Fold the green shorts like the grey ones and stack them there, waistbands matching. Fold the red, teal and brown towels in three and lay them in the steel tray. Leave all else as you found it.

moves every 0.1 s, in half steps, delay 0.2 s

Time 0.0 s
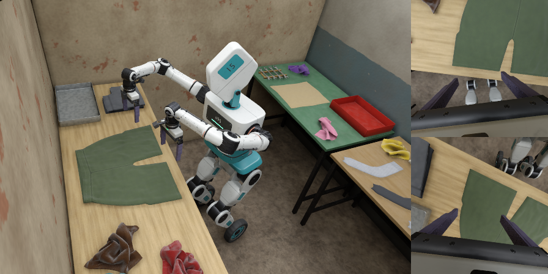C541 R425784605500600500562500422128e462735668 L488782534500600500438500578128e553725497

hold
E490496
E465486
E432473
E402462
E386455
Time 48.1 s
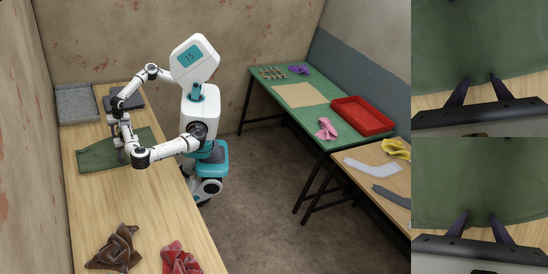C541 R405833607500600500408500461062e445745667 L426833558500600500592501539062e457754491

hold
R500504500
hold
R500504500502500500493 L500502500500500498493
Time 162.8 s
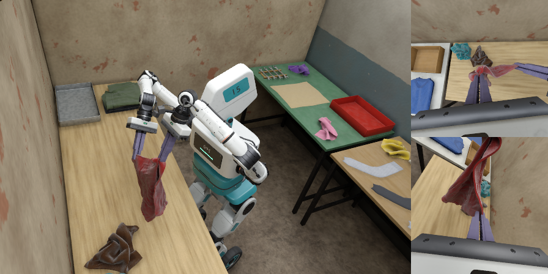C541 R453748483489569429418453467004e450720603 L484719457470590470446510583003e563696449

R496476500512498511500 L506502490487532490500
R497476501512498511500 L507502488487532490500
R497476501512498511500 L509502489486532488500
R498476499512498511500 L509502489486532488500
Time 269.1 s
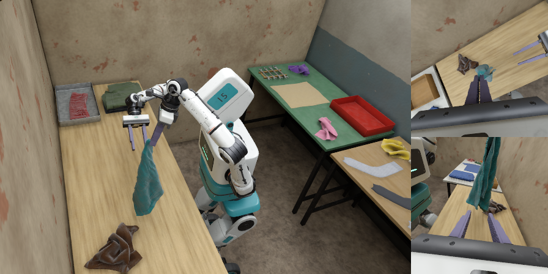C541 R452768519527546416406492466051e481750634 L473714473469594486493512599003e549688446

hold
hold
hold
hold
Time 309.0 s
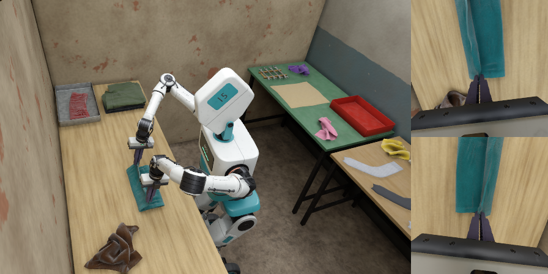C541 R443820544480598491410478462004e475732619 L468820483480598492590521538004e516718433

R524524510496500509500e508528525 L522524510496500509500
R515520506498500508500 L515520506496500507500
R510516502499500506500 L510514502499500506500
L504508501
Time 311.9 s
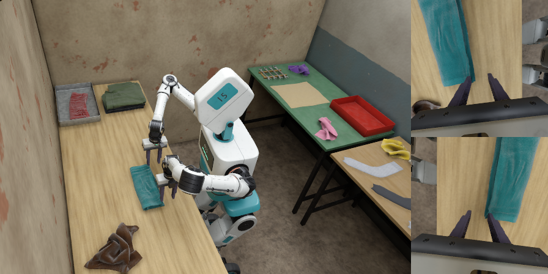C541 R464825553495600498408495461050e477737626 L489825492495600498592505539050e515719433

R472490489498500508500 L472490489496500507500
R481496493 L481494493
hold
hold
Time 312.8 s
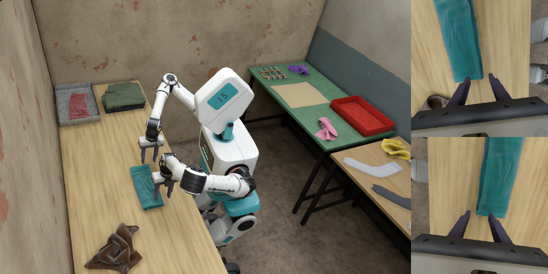C541 R457821550490599496408489461055e477735625 L483821490491599496592510539055e516718433

R497522489499500504500 L491522502499500504500e490502514
R496528491499500504500 L492528500499500504500
R498530493499500504500 L494532500499500504500
R497530495497500503500 L496532501499500504500
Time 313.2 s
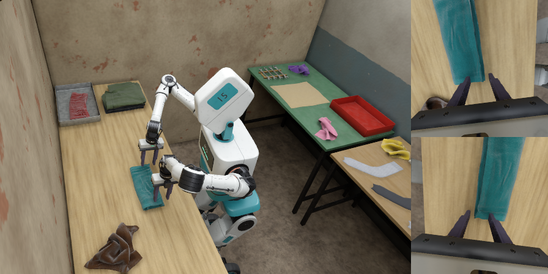C541 R457826548488599495409487461055e476736623 L482825490488599495591513539055e514718434

R499526498 L496526501
R500520500500500502500 L500520502
R500514498 L500514500
R500508500
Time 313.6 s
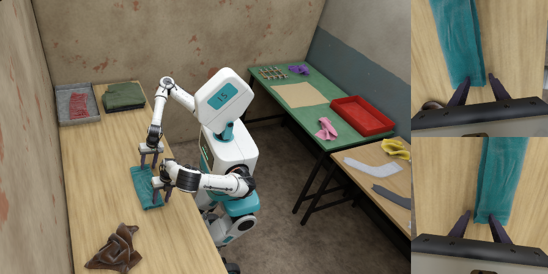C541 R456832548486599494409485462055e474739622 L481832490486599494591515539055e511721437

L500506500500500500500
hold
hold
hold
R500506500500500500494 L500506500500500500494
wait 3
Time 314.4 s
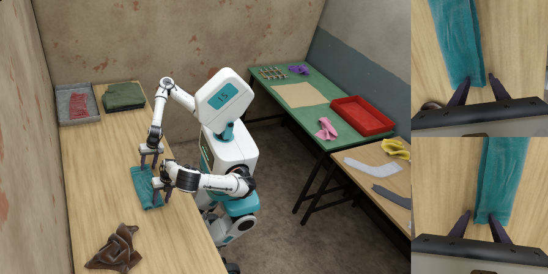C541 R456832548486599494409484462055e474739622 L481832490486599494591516539055e511722437

R500506500
hold
R500506500500500500493 L500506500500500500493
R498506500 L499506498
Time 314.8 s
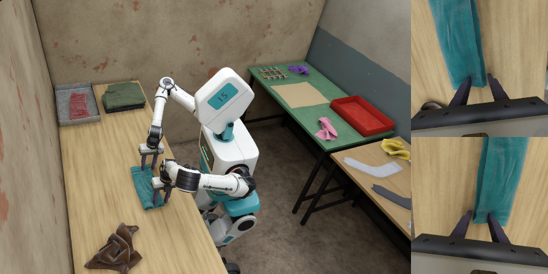C541 R456832547485599494409484462049e474739622 L481832490485599494591516539049e511722437

R496506499500500498492 L495504497500500498490
R493506496 L493504496
R492506498500500498493 L493506496500500498494
R492506498 L491506496
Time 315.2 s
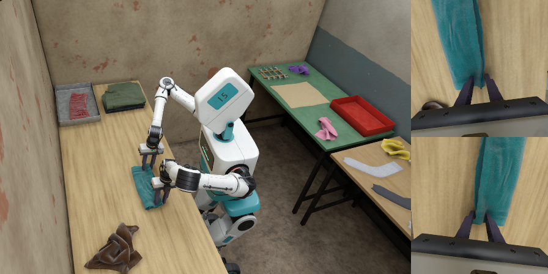C541 R456832547485599493409483462034e473739621 L480832490485599494591516539032e511722437

R494508499500500498492 L493506496500500498493
R490508498 L491506496
R492508498500500498492 L493506494500500498492
R490508498 L491508494
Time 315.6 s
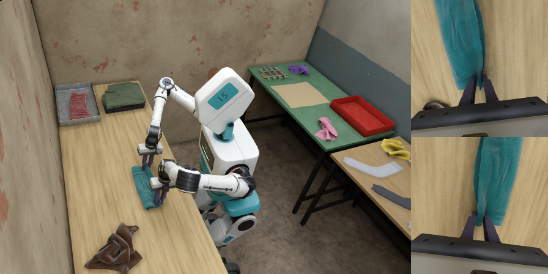C541 R454832546485599493409483462020e473739621 L478832490485599494591516539020e511722437

R490508498500500498492 L491508494500500500493
R490508498502500499492 L489508493500500500493
R490510498502500499493 L491510494499498498495e497502505
R488510497500500498493e496496491 L489510493499498498495
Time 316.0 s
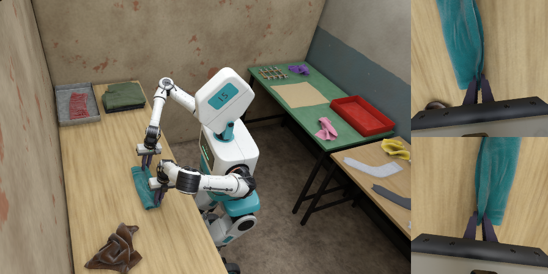C541 R453832546485599493409483462014e473739620 L477832489485599494591516538009e511723436

R488510497500500498493 L489508493
R492510498500500500500
R496510501 L495510495
hold
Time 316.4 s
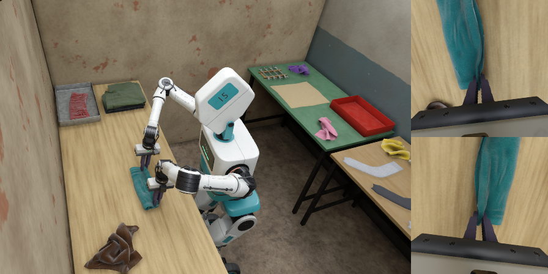C541 R451832545486599494409484461013e472738618 L475832488486599494591516539009e511723436

hold
R494500500 L493500494
R492490498 L491488494
R489474495 L487474493500500500500
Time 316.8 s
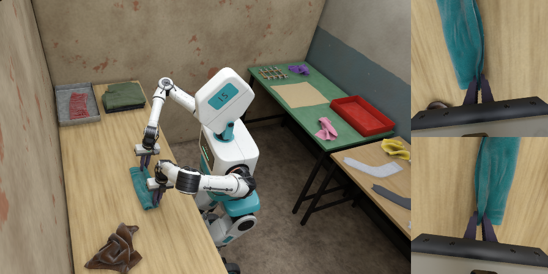C541 R451832545485599493409483461013e472738618 L475832488486599494591516539009e511723436

R485458492 L486456490
R486444484 L489444485
R489438479 L493438480e529470483
R493438471500498500500 L497438472498498501500
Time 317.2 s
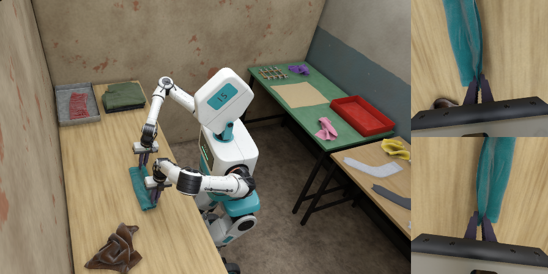C541 R449826544486599494409484461012e472736618 L473826486486599494591515539008e513721434

R497442464500496502500 L502442468498496501500
R498444458500496502500 L506446462500496502500
R499448454500496502500e497470464 L507448458500496502500
R498450452498496501500e498470460 L505450456498496501500
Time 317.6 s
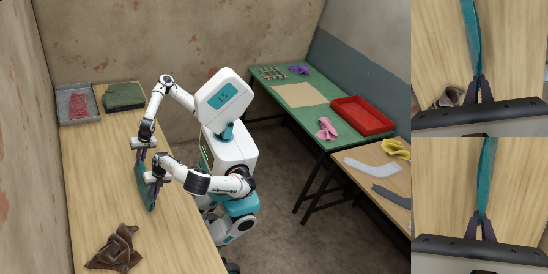C541 R447813538485599493410484460012e472731614 L472813481485599493590516540008e520715428

R496454450498496501500 L506454454498494501500
R495458445498496501500 L505458450
R494462443499496504500 L504462445498496501500e542492472
R495466441499494504500 L502466445498494501500e541492475
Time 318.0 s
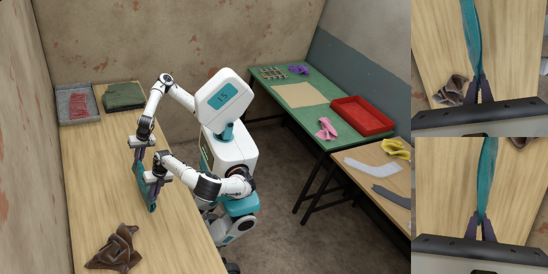C541 R447802527485599492411483458012e471725605 L473801471484598492589518543008e530712421

R495468439497494503500 L504468443498494501500e540498473
R493472438498494501500 L505472441500494502500e538502471
R494474436500494502500 L505474441499494504500
R496480443499496504500 L503478447497494503500
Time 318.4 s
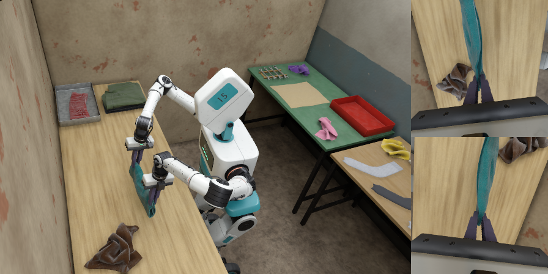C541 R445794514483598491413481454012e470721594 L474793459483598491587519545008e539712414

R496484451497496503500 L503484455
R495488464 L503488466498496501500
R496492474 L502494476
R499496487500498502500 L501498488
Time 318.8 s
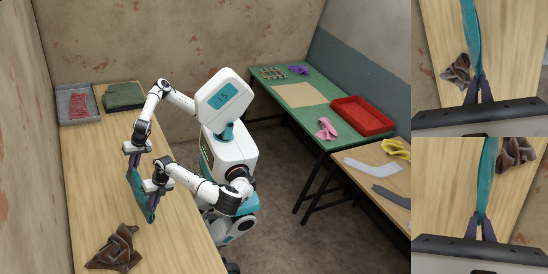C541 R444789501482598489415479451012e470720582 L475788447482598490585521548008e546713409

hold
hold
R498498500 L500500500500498500500
L500500500
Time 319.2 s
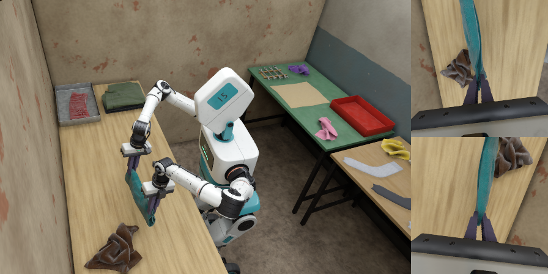C541 R444788498482598489416479450012e470720579 L476788444482598489585521549008e548714407

R500500500
hold
hold
hold
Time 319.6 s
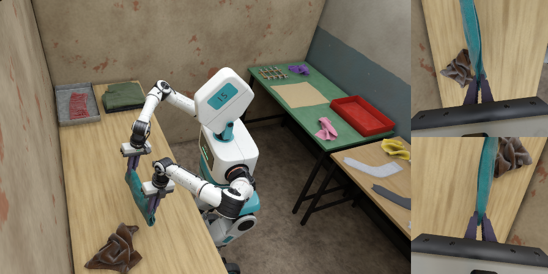C541 R444788498482598489416479450012e470720579 L476788444482598489584521549008e548714407

hold
hold
hold
hold
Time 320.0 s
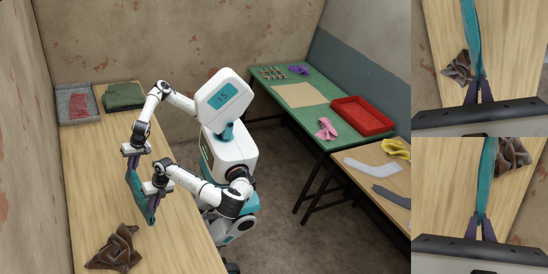C541 R444788498482598489416479450012e470720579 L476788444482598489584521549008e548714407

hold
hold
hold
hold
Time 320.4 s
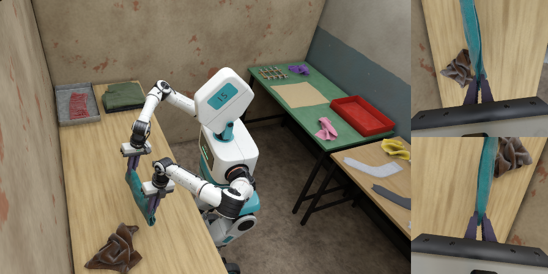C541 R444788498482598489416479451012e470720579 L476788444482598489584521549008e548714407

B499500497
B498500492
B496500485
B495500477
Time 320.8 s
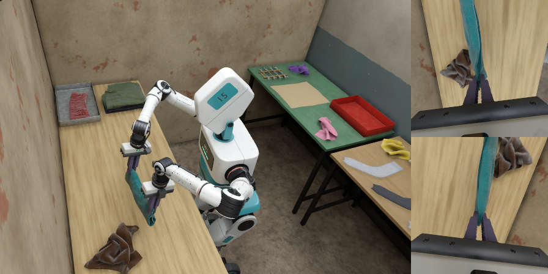C541 R444788498482598489416479451012e470720580 L475788444482598489585521549008e548714407

R500500502 L500498502 B493500470
R500500502 B491500464
L500500502500500502500 B489501457
R502498502500502500500 B488501451
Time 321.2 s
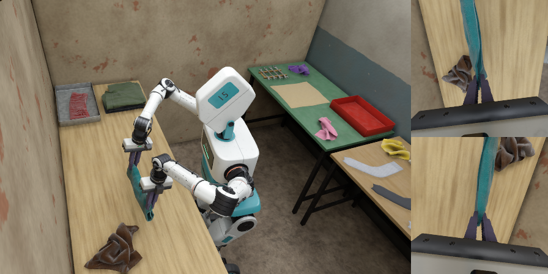C541 R444788507481598490413479456012e476720587 L472788451482598490588521544008e542714410

B487501446
B486500441
B485501436
B484501432
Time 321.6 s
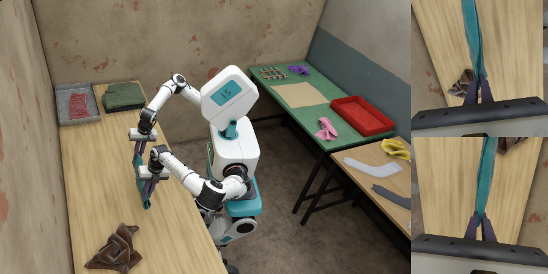C541 R447788524480598493408479468012e491719601 L468788465480598493592521533008e530714416

R500500500 L500500500500502500500 B483501428
B482501425
L500498502 B481501422
B481502420
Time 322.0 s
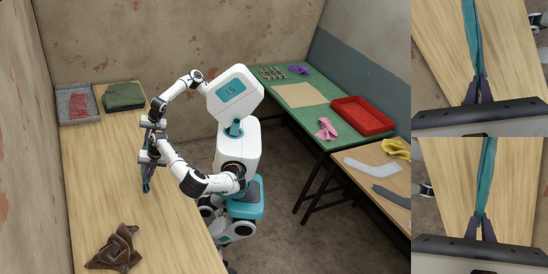C541 R457788553479598497403479490012e515719617 L464788491479598498597521510008e514714428

B480502419
R500500500 B480502418
L500500500 B480501418
B481501418
